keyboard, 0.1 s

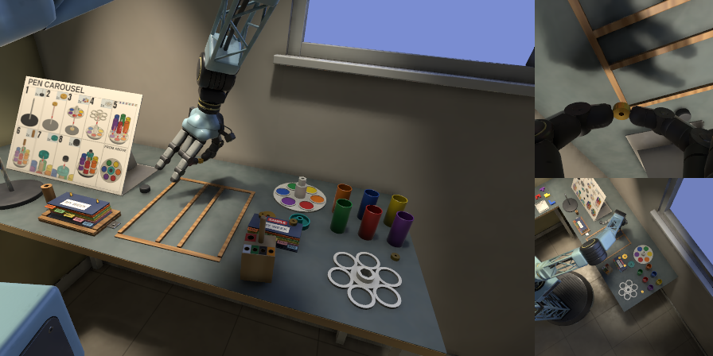R -178 377 762, -21 97 13, -58 -2 -81, 16, tips 0 -24 157, 30 111 168, 0 16 160, -30 116 164. Camera 1268, 4 48 88, 100 -9 0

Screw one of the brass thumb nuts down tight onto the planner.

> a14 s11 q4 x15
